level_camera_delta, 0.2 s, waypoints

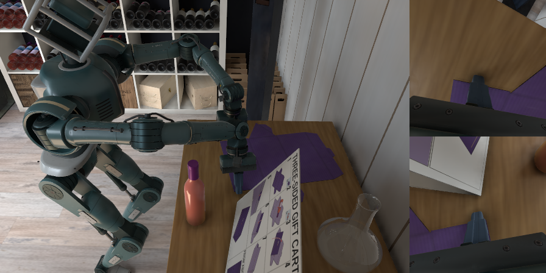R 102 819 706, 5 92 -39, -99 0 -15, 0. L 91 822 984, -1 100 3, 99 1 16, 0. Base. Camera 834, -1 64 77, 100 1 0

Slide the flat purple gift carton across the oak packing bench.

R446500537501509501500 L463500527499510501500 B499500500
